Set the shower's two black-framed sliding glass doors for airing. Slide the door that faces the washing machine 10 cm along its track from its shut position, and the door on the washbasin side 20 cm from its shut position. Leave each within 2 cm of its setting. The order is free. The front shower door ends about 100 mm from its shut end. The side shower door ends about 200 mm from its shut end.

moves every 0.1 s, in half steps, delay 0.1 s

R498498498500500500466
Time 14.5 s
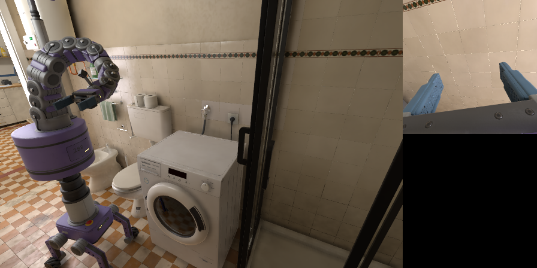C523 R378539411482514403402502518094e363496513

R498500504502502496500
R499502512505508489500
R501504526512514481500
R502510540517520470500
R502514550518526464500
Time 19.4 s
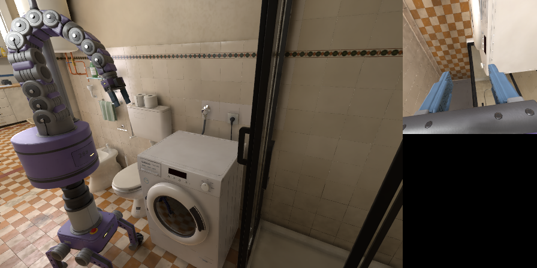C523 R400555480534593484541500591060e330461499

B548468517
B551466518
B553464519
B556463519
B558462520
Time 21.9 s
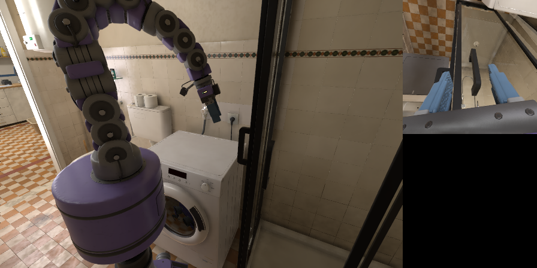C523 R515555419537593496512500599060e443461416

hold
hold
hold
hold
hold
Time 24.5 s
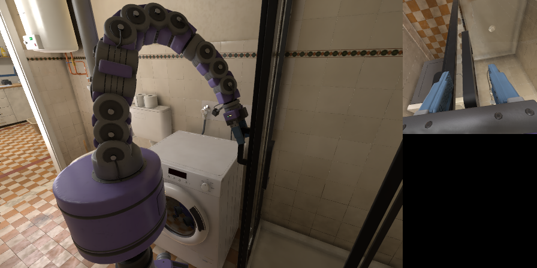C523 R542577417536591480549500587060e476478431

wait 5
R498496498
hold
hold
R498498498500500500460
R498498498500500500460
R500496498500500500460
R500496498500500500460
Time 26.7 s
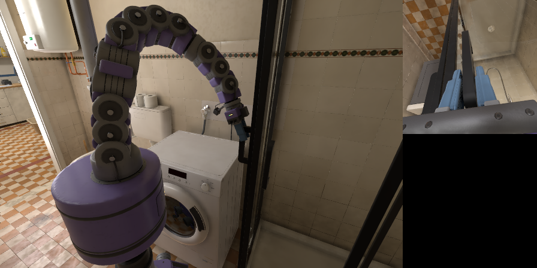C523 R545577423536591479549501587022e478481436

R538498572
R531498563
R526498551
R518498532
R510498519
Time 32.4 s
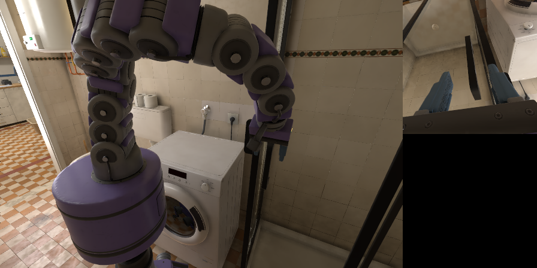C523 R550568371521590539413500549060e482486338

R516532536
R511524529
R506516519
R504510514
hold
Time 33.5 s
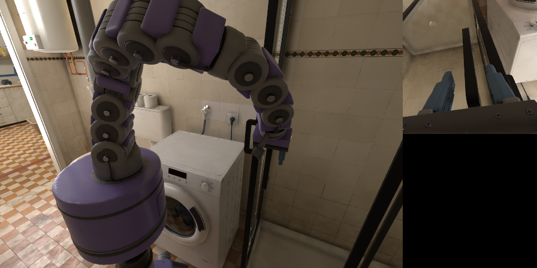C523 R554577379522590539412500548044e491490344

R498496500500500500460
hold
hold
hold
R506498497
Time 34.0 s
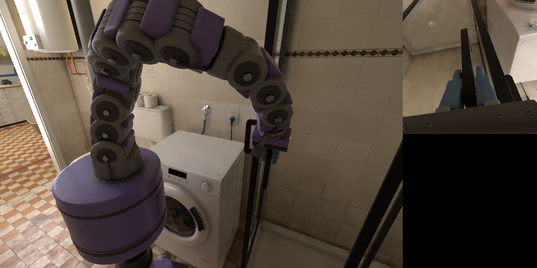C523 R554577379521590539412500548022e491490344

R515498492
R532498484
R553498474
R568498464
R572498462
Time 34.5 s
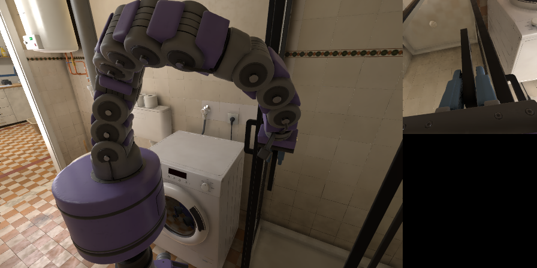C523 R559577377521590539412500547022e495492344

R572498460e562514529
R572498460
R572498460
R572498460e570534532
R570498460e571532520
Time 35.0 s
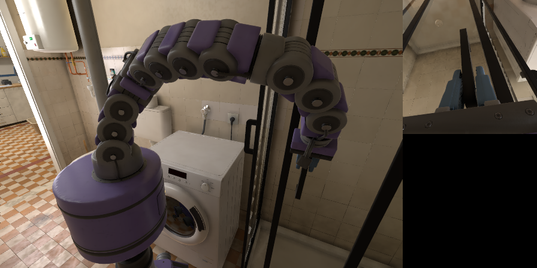C523 R578577366520590540412499548022e511498351

R568500460e570538510
R562500463e561542501
R551500470e548542497
R538500478e538544500
R524500483
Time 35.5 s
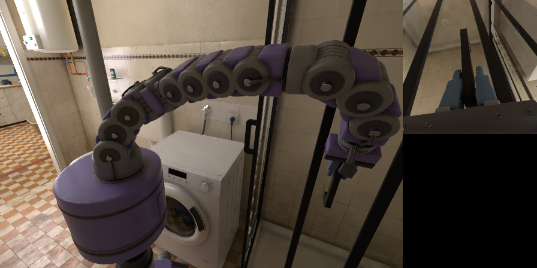C523 R594577357520590539412499548022e528507353

R513502490
hold
hold
hold
R500502496
R500502496500502498540
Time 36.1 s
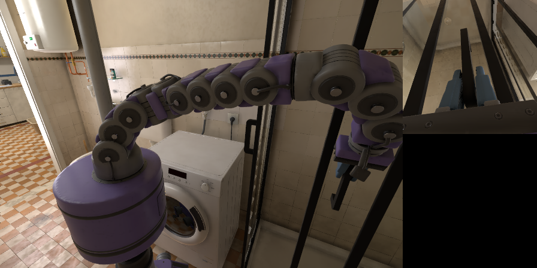C523 R598576355521590539412500548022e532512353

R500500496500502498540
R497496494500500500540
R493490491500500500540e501498492
R488482483500500500540e494482481
R479468470500500500540e489474471
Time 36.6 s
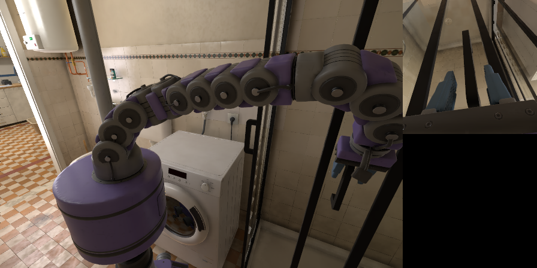C523 R598576354522590539412500548051e531511352

R471456455500500500534e482472464
R462446444e473464455
R451440439
R443442442
R442448452e458458462
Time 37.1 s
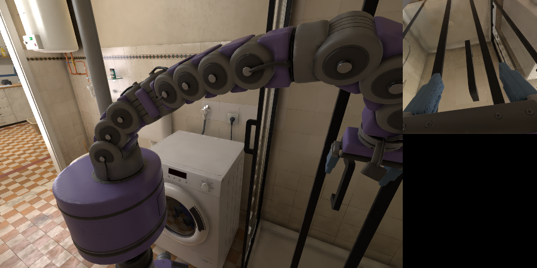C523 R589565341522590539412500548094e523500342

R442456466e454452467
R447468478
R463480492
R478488500
R486494502
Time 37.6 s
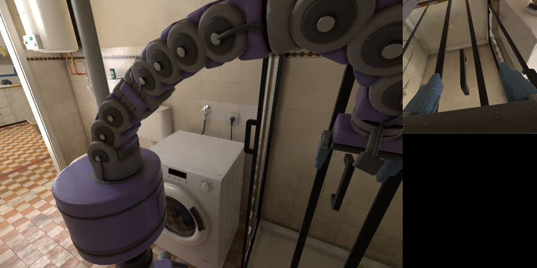C523 R575555332522590539412501548094e511488335

hold
hold
hold
hold
hold
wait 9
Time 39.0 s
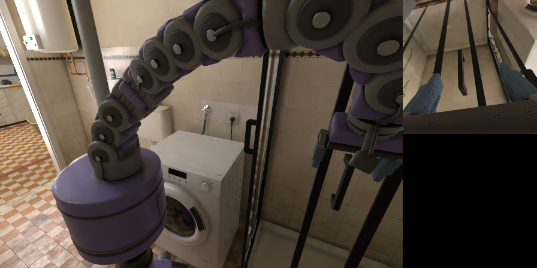C523 R574555332521590539412500548094e510487334

hold
hold
hold
hold
hold
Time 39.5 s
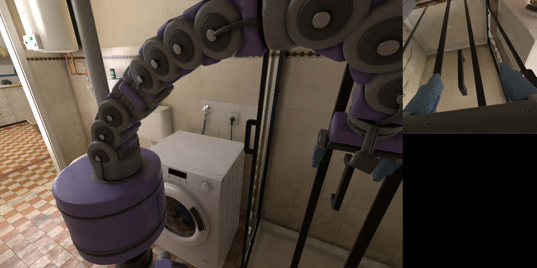C523 R574555332521590539412500548094e510487334

done
